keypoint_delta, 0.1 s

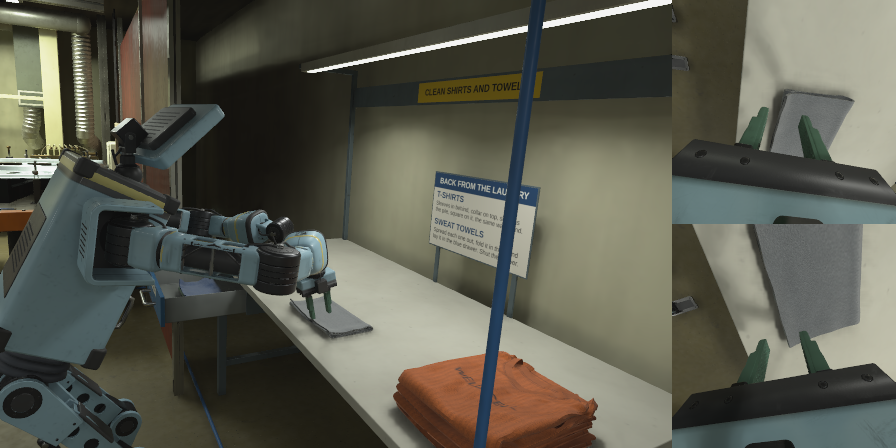R -17 526 1288, 18 98 11, 86 -21 47, 43. L -124 526 1478, 19 98 10, 85 -21 48, 43. Base. Camera 1404, 1 20 98, 100 -6 0

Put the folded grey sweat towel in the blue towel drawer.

R499500501501499499501499499 L499500501501500499501500499 B499492500
